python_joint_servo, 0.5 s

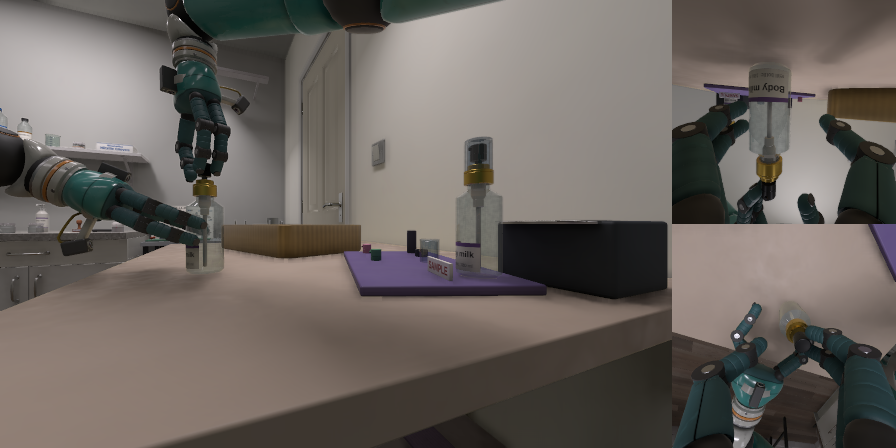R joints 144 26 -90 32 -66 107 15, 620 -26 1005, -6 -3 -100, -92 -40 7, 41, tips 0 -27 146, 12 31 147, -12 30 146. L joints 110 54 -76 71 -23 55 11, 617 -22 914, -8 -92 -37, 100 -8 0, 80, tips 0 49 145, 12 -48 147, -12 -48 147. Torso joints 329. Base. Head -25 0. Camera 170 -38 922, 90 -43 0, -43 -90 0
right.servo_j([2.516, 0.458, -1.578, 0.566, -1.148, 1.867, 0.257])
right.gripper.move(0.041)
right.move_thumb(0.000, -0.027, 0.146)
right.move_index(0.012, 0.031, 0.147)
right.move_middle(-0.012, 0.030, 0.146)
left.servo_j([1.928, 0.948, -1.318, 1.242, -0.403, 0.953, 0.195])
left.gripper.move(0.080)
left.move_thumb(0.000, 0.049, 0.145)
left.move_index(0.012, -0.048, 0.147)
left.move_middle(-0.012, -0.048, 0.147)
torso.move(0.329)
base.move(0.000, 0.000, 0.000)
head.move(-0.441, 0.000)

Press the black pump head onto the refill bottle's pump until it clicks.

right.servo_j([2.572, 0.711, -1.623, 0.901, -1.079, 1.834, 0.336])
right.gripper.move(0.036)
right.move_thumb(0.000, -0.027, 0.145)
right.move_index(0.012, 0.026, 0.146)
right.move_middle(-0.012, 0.026, 0.146)
left.gripper.move(0.079)
left.move_index(0.012, -0.047, 0.147)
left.move_middle(-0.012, -0.047, 0.147)
head.move(-0.439, 0.000)
